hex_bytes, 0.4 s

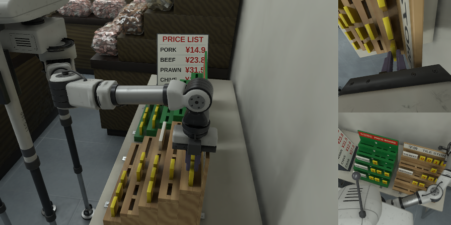R 80 510 526, 1 100 0, 99 -1 -11, 11. Base. Camera 783, 2 54 84, 100 -3 0

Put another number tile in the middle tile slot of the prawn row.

811800545800800800FFF800800800
